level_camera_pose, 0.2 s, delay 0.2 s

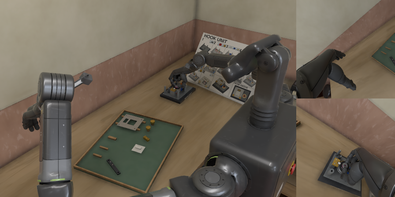R 147 786 1309, -12 99 -8, -77 -4 63, 7, tips 18 31 106, 18 62 108, 7 45 64, -10 42 58, -22 41 52. L -284 520 617, 0 100 0, 78 0 -63, 96, tips 15 12 123, 21 -106 124, 4 -106 125, -13 -107 122, -28 -104 102. Base. Camera 845, -1 55 84, 100 1 0
R537696577488599492423496563007t500500500i500500500m500500500r500500500l500500500 L429630404500600500578500437096t500500500i500500500m500500500r500500500l500500500 B500500500

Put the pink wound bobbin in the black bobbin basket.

R537697577488599492423496563000t499502499i501495498
